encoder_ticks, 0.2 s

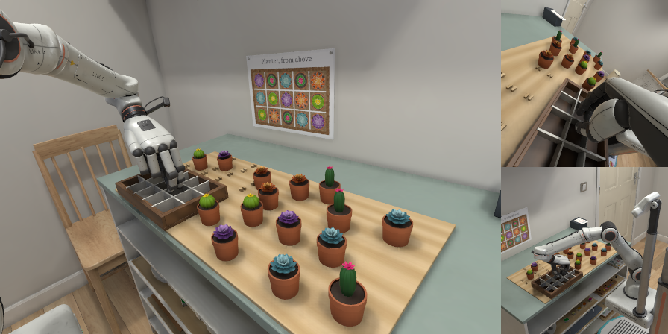R joints -46 30 82 -70 125 99, 495 279 60, 0 -8 -100, -8 -99 8, 13, tips 21 49 177, 34 83 178, 9 84 178, -14 59 83, -31 58 75. Torso joints 349. Base. Camera 201 -396 375, 61 70 -39, 72 -68 -10
1529,2385,2985,1250,3475,3173,13,21,49,177,34,83,178,9,84,178,-14,59,83,-31,58,75,349,0,0,2048

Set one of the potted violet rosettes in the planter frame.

1529,2377,2970,1225,3511,3139,14,21,48,177,34,83,178,9,84,178,-14,58,90,-30,56,81,349,0,0,2048
